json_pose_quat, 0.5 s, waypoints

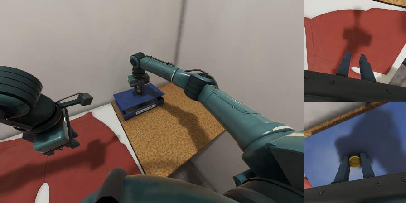R 639 -100 905, 16 3 -99, 14 -99 -1, 25. L 338 158 980, 21 6 -98, -94 -27 -22, 22. Base. Head -17 40. Camera 111 -25 1271, 73 -22 -64, -29 -96 0
{"right": {"position": [0.639, -0.100, 0.905], "rotation": [0.011, -0.994, -0.069, -0.082], "gripper": 0.025}, "left": {"position": [0.338, 0.158, 0.980], "rotation": [0.090, -0.793, 0.599, -0.066], "gripper": 0.022}, "base": [0.000, 0.000, 0.000], "head": [-0.297, 0.698]}

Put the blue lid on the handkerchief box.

{"right": {"position": [0.640, -0.100, 0.893], "gripper": 0.012}, "left": {"rotation": [0.093, -0.793, 0.599, -0.068]}, "head": [-0.299, 0.699]}
